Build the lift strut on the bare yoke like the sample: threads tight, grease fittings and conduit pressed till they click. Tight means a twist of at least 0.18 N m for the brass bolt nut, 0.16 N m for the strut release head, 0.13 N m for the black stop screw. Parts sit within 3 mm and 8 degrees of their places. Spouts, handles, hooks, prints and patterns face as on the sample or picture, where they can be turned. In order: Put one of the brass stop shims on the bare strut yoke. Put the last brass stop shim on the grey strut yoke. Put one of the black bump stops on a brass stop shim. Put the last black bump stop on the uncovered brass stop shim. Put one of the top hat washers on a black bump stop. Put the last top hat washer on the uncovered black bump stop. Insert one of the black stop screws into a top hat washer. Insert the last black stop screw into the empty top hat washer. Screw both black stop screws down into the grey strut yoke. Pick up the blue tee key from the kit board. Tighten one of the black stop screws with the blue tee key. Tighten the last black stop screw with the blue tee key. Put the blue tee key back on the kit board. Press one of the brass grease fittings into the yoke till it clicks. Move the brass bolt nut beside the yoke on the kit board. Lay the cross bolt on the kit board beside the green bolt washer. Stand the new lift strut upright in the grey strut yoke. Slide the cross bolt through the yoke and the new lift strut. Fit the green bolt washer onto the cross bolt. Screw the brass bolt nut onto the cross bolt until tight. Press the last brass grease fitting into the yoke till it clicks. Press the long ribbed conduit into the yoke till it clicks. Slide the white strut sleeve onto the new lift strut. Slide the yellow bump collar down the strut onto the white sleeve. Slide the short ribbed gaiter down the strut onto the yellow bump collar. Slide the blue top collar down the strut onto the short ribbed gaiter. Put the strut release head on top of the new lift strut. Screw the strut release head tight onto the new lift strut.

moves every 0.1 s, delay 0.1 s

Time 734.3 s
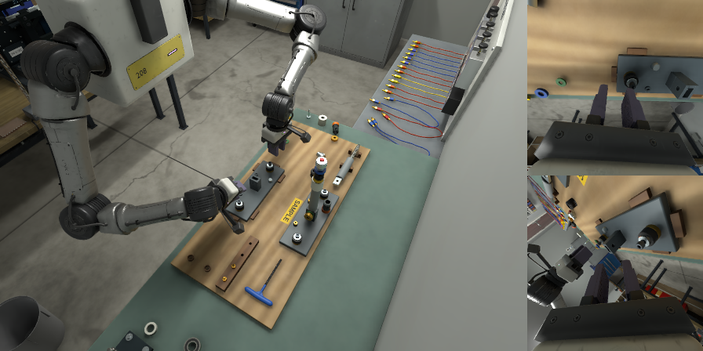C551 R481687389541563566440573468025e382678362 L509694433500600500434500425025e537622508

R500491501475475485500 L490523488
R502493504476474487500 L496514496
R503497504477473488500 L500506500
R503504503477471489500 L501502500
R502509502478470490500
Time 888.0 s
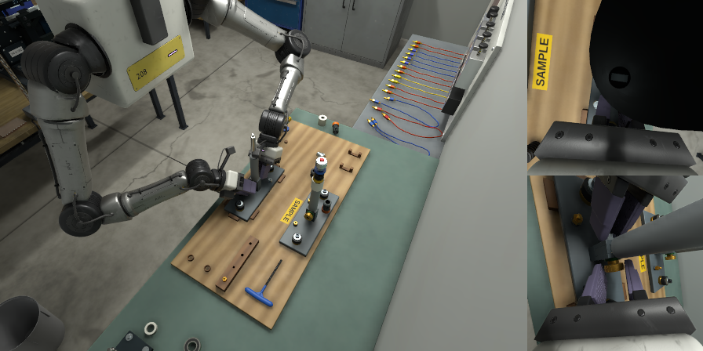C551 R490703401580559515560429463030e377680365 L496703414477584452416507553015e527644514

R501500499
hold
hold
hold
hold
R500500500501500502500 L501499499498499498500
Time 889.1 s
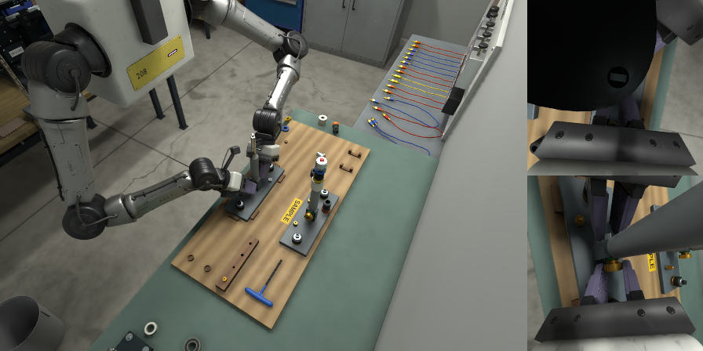C551 R490703401568570522571445456025e381678363 L496703414489582444417523551015e525647516

R498502501514500523500 L502499499489501481500
R498501501514500523500 L502499498489501481500
R498501502514500523500 L502499498488501482500
R498501502514500523500e524499501 L502499498489500483500e485515510
R498500502514500523500 L502501497493500489500
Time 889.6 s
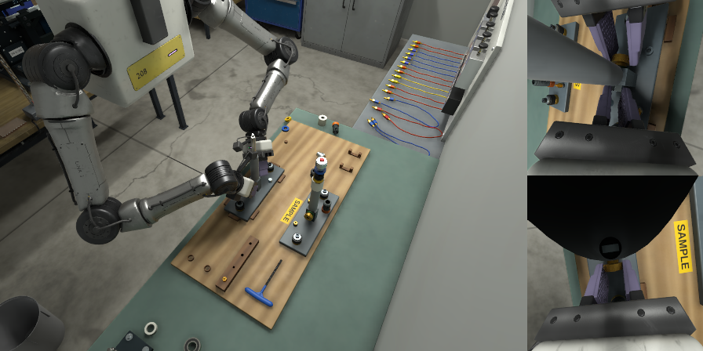C551 R489703401535584542585490448025e394675357 L497701415513568428431558543010e517655523

R498500502514500524500 L502503493
R498500502514500524500
R497500502515500524500 L503503494501499499497
R497500502515500523500 L503503494501499499506
R497500502514500523500
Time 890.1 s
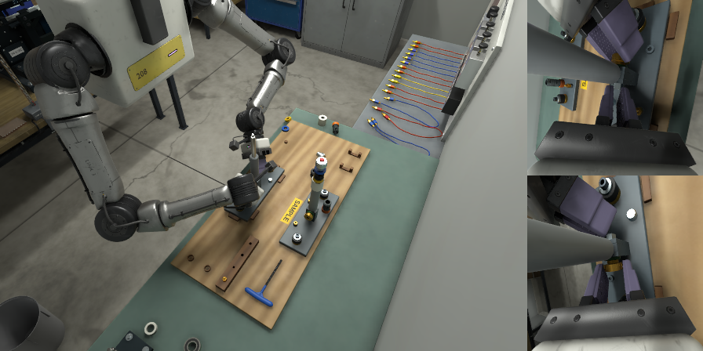C551 R488703402500577564578539452026e406674358 L497701415517564426435564541010e515657525

R497499502513500521500
R497499502511500519500
R497500502508499514500 L503505493501498500500
L502505494
R498500501
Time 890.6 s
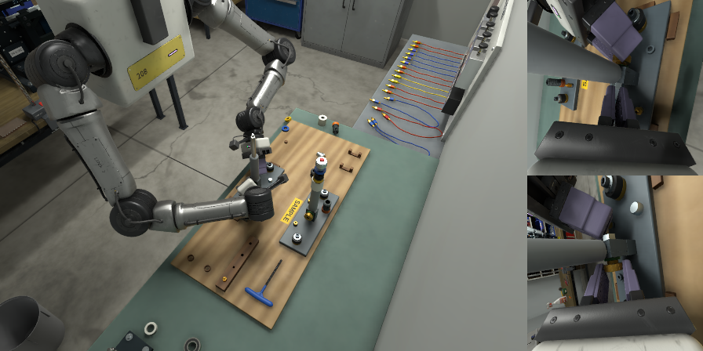C551 R487703402479561577561569462025e415673361 L497701415517564426435564541006e515657525

R499500498500500500500 L499500498500500500500
hold
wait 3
L499500499500500500500
hold
hold
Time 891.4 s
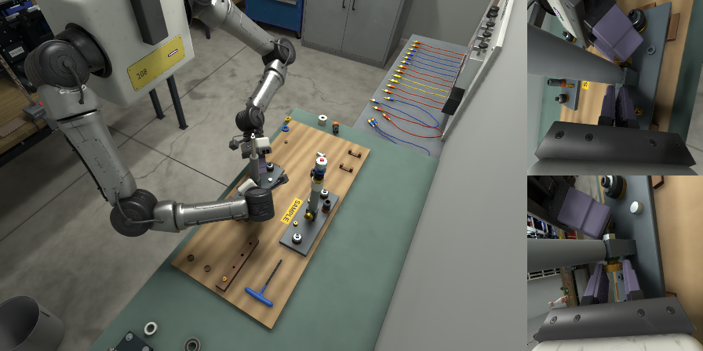C551 R487703402479561577561569462025e415673361 L497700415518564425435565540006e515657525

hold
L499501500500500500518
hold
hold
L500500499
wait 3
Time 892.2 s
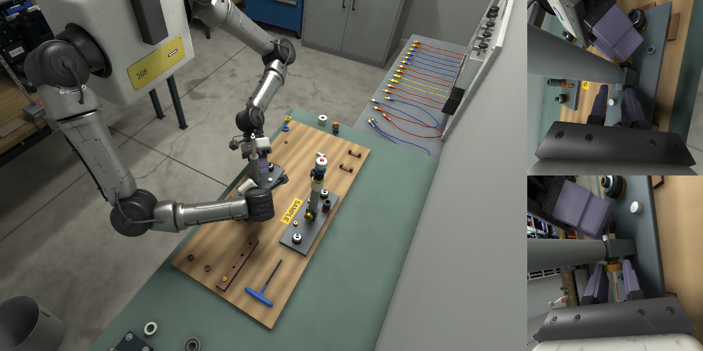C551 R487703402479560577561569462025e415673361 L497700415518564425435565540024e515657526

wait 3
L499500499
hold
hold
L499501499501500501500
L499501499503500505500
L499502499505500509500
L499502499506500510500
L499501499506500510500
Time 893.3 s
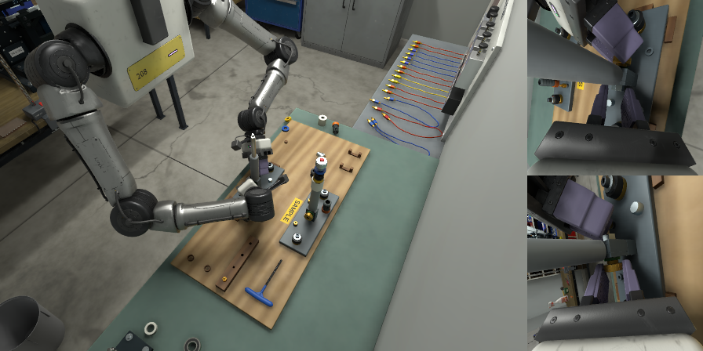C551 R487703402479560577561569462025e415673361 L497701415512569429430557544024e517655524

L499501499507500510500
L499501499507500511500
L499500499506500511500
L499500499506500510500
L498501499506500510500
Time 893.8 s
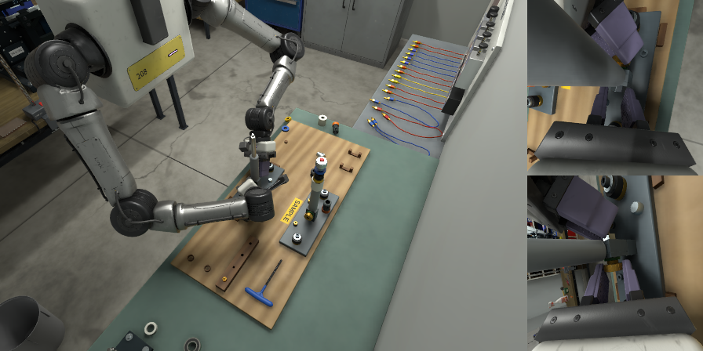C551 R487703402479560577561569462025e415673361 L496701415497578438421536549024e522650520

L498501499507500511500
L499500499507500511500
L499501498506500509500
L499503499503500506500
L499505499
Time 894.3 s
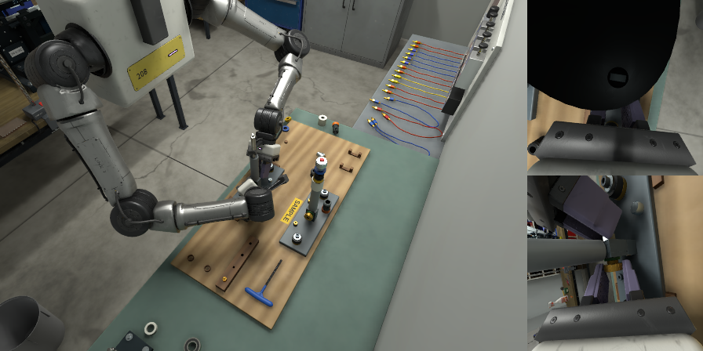C551 R487703402479560577561569462025e415673361 L496702414483583447416516552024e526645515

L499506498
L500506498
hold
hold
L498500499500500500485
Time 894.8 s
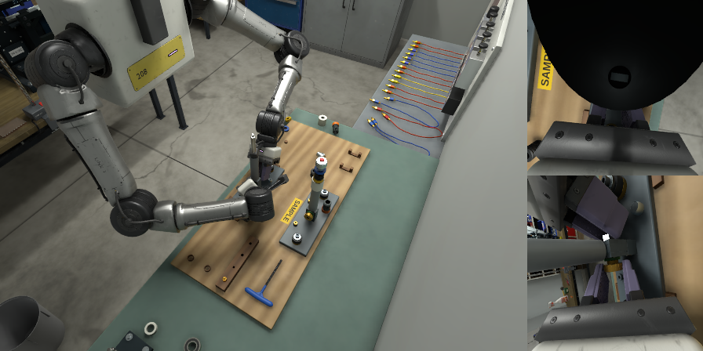C551 R487703402479560577561569462025e415673361 L496704414482583447416515552024e526646515

hold
hold
hold
hold
hold
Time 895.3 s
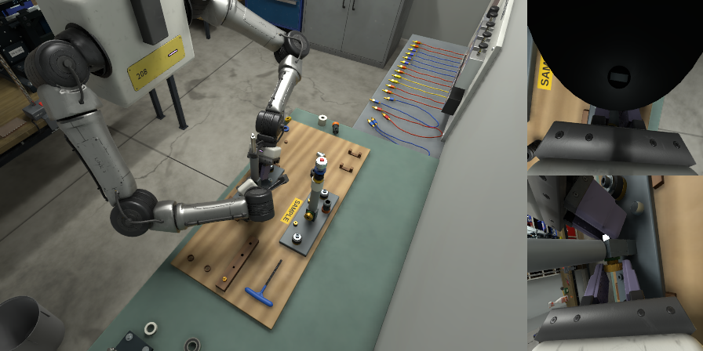C551 R487703402479560577561569462025e415673361 L496704414482583447416515552016e526646515

hold
hold
L499500499498500497494
L499500498496500494500
L500500498494500491500
L500500498493500488500
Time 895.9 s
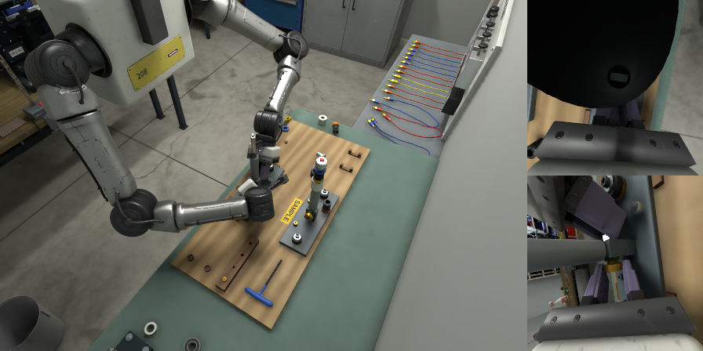C551 R487703402479560577561569462025e415673361 L497704414486582445416520551015e525647516

L500499498492500486500
L500499498491500486500
L500499498491501486500
L500499498491501486500
L499499498493500489500
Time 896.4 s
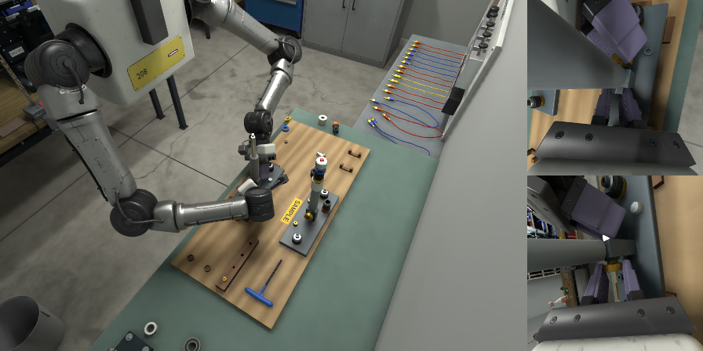C551 R487703402479560577561569462025e415673361 L497704414505575434425546547017e520653520

L499499499495500492500
hold
L498499499498501498500
hold
hold
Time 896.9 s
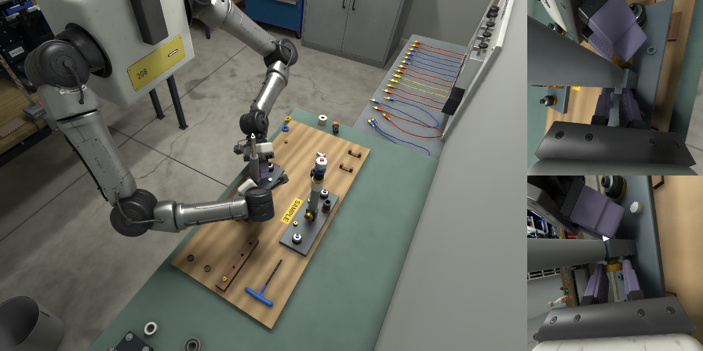C551 R487703402479560577561569462025e415673361 L498704413512570429429556543017e516656522

R499500499
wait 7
R499500499500500500510
R499500499500500500509
hold
hold
hold
hold
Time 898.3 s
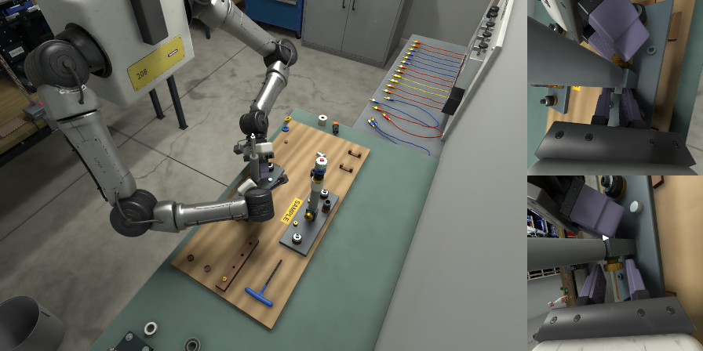C551 R487703402479561577561569462034e415673361 L498704413512569429430556543017e516656523

hold
hold
hold
hold
R499500500
R498500500
hold
hold
L499500500500500500500
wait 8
L500500500500500500510
L500500500500500500509
hold
hold
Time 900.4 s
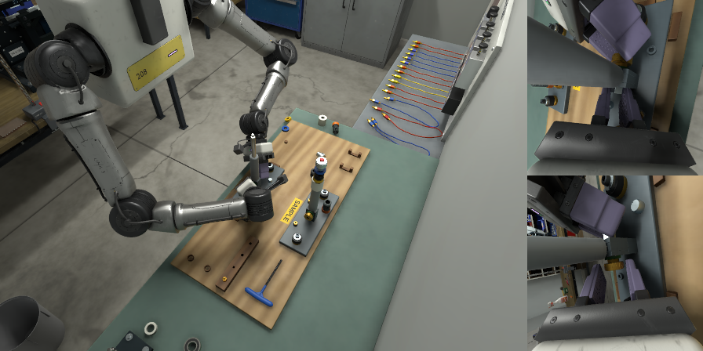C551 R487703402479561577561569462034e415673361 L498704413512569429430556543017e516656523

hold
hold
R500500499 L499499501
R501497495 L498497503500499501500
R502493488499500499500 L498492507501497503514
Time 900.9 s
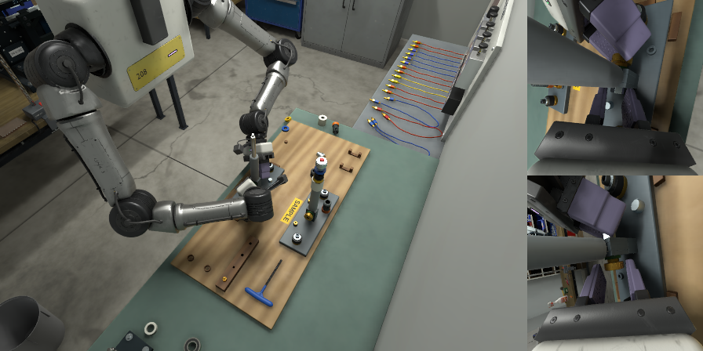C551 R487703402479561577561569462034e415673361 L497704414512569429430556543026e516656523

R502488476495500496500 L498481512504492509500
R501487464492499493500 L501472517507486515500
R495490452489499490500 L511468522510479519500
R490495447487499489488 L522469526511474522500
R487497446486498488500 L529473531512471522500
